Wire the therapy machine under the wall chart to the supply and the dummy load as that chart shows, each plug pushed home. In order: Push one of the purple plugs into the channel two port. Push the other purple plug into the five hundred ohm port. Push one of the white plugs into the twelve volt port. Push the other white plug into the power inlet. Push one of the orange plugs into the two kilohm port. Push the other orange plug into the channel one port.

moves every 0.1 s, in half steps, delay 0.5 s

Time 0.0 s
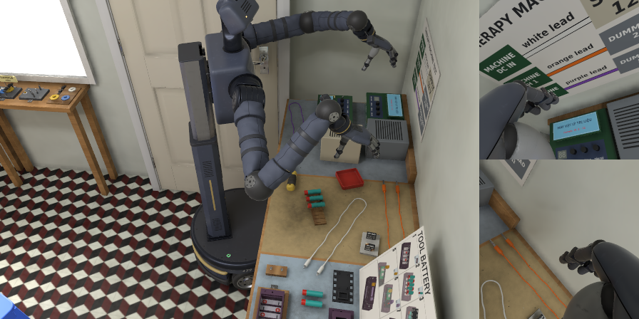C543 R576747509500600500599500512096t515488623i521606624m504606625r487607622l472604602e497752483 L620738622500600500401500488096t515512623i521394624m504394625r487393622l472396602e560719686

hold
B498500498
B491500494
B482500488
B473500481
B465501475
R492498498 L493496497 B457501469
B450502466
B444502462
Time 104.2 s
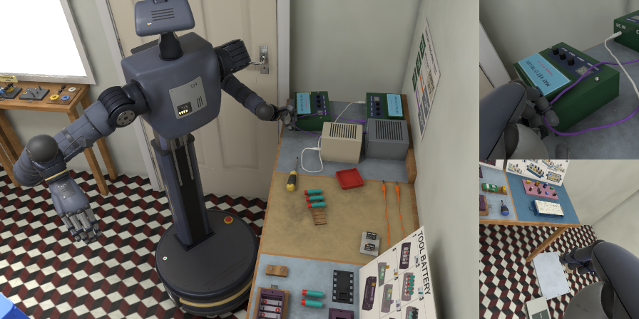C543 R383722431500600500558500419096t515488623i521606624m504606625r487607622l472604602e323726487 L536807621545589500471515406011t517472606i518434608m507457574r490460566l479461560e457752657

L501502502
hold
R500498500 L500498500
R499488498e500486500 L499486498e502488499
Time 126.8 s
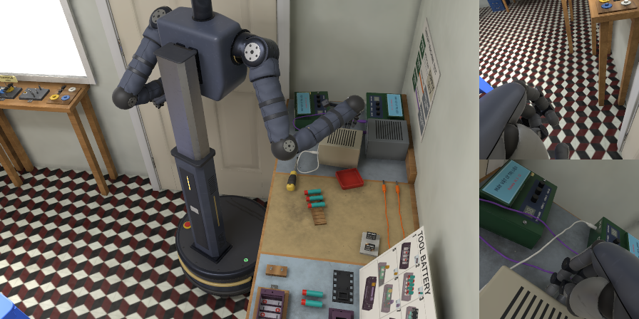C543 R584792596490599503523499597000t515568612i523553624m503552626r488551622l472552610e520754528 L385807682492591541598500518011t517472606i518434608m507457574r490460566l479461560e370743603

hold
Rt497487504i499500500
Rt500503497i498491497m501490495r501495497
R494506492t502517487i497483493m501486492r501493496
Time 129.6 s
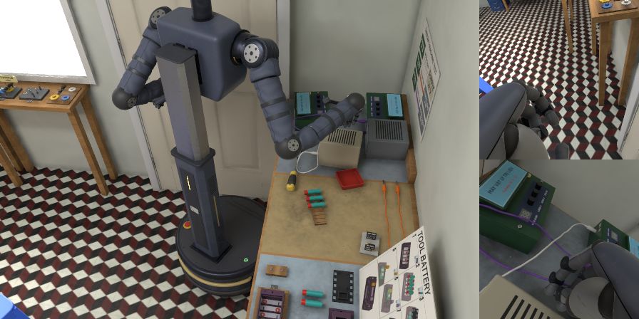C543 R586792602490599503523499597000t514557620i525552623m504543621r488550621l472553610e524755531 L385807681492591541598500518011t517472606i518434608m507456574r490460566l479461560e370743603

Rt496488502i500501500
R500500500498500501500t496491503i501499500m498506503
R501498497498504504500t495477507i502511502m497518506r499510502l496512502
R503498493494512506500t493446505i504538502m495547506r496546501l493544496
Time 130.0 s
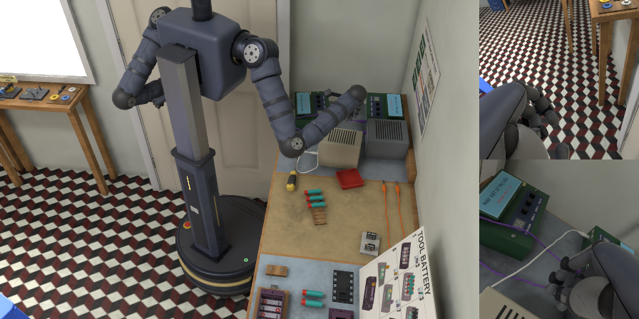C543 R587785603490599503523499597000t514556621i525552623m504544622r488550621l472553610e527753531 L385807681492591541598500518011t517472606i518434608m507457574r490460566l479461560e370743603

R504496488491524511500t495418492i501565491m496572494r496571488l497565478
R505492485488534518500t500433483i498559483m498565482r498560482
R507490481485538522500t502460482m503536484r503533483l504527479
R507490478484540523500t504485491i496517489m504514491r504512491
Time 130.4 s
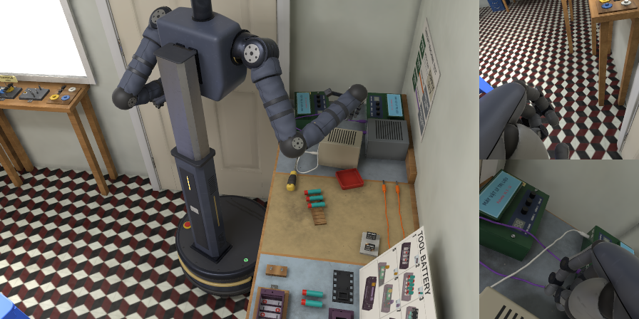C543 R587784603489599503524500597000t514555620i526552623m503544622r488551622l472553610e528753531 L385807681492591541598500518011t517472606i518434608m507457574r490460566l479461560e370743603

R507492478484542523500t504494495i497507495m504506495r503505496l501504495
R507492478484542523500t502498497i497503498
R507492478481542522500t502499498
R507490478481542522500t499500499
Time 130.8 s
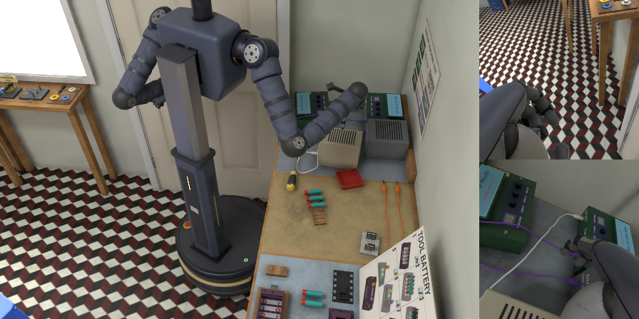C543 R587783600479598499542510590096t510473615i527619614m498621615r484623611l468618591e529752530 L385807681492591541598500518011t517472606i518434608m507457574r490460566l479461560e370743603

R507490478484542523500t499500499i499500500
R507492478484540523500t500500499
R506492477484540523500t501500499m501500500e524480493
R506492477484542523500e529460479
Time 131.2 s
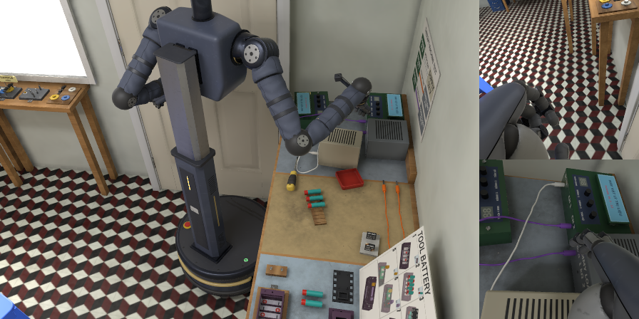C543 R588781595462592496565530570096t514464607i523629607m503630608r488631605l469624585e533751530 L385807681492591541598500518011t517472606i518434608m507457574r490460566l479461560e370743603

R506492477484542523500t501500500i499500500e531446470
R506492477484542523500e532440472
R505492475484542523500e530440476
R505492475483540521500e525450483
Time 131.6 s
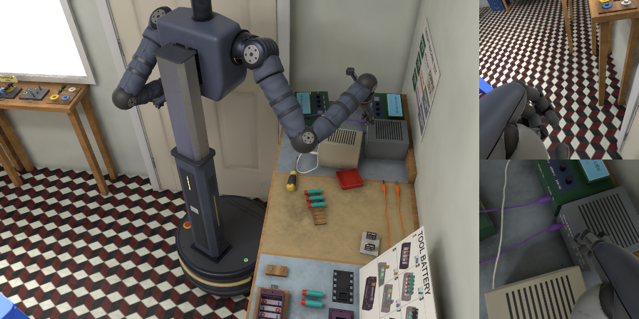C543 R589779590445584500576550542096t514464606i522629607m503631608r488631605l469624585e537749531 L385807681492591541598500518011t517472606i518434608m507457574r490460566l479461560e370743603

R506492480484536520500e521462488
R505492482488532518500e518466491
R503494486492522513500e510476493
R502498492494512506500e505488497
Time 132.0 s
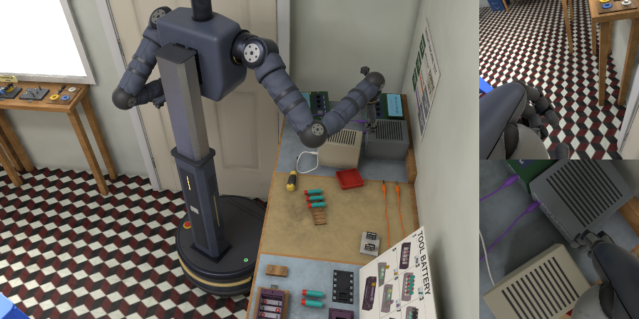C543 R590777585433574510574566510096t515464606i521629607m504631608r488631604l469624585e544738525 L385807681492591541598500518011t517472606i518434608m507457574r490460566l479461560e370743603

R501500497497506502500
hold
hold
hold
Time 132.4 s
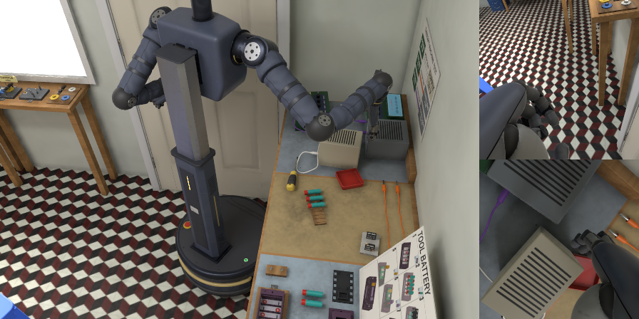C543 R591775581427565521563576484096t515464606i521629607m504631608r488631604l469624585e548729522 L385807681492591541598500518011t517472606i518434608m507457574r490460566l479461560e370744603

R496526498
R492552496
R494564494
R496568498502502499500
R497570499
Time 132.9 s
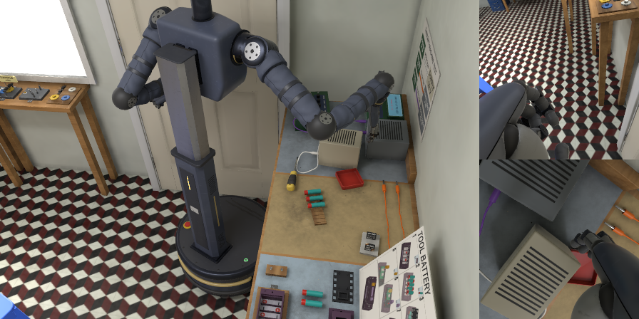C543 R591775580427564523561576480096t515464606i521629607m504631608r488631604l469624585e549727522 L385807681492591541598500518011t517472606i518434608m507457574r490460566l479461560e370744603

R497566499500500500500
R494554502
R491542504
R487524506
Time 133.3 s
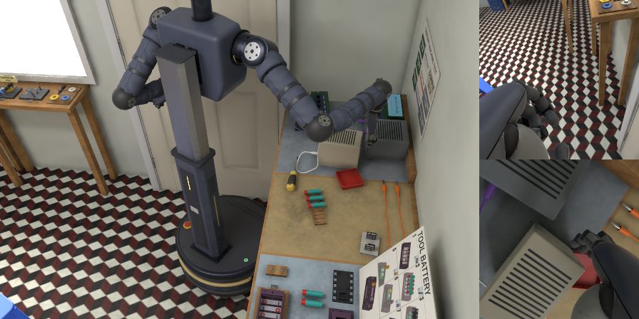C543 R590784580427564523561577480096t515464606i521629607m504631608r488631604l469624585e548730522 L385807681492591541598500518011t517472606i518434608m507457574r490460566l479461560e370744603

R482508509
R475502517
R470500520
R458500528i501498502m501497502
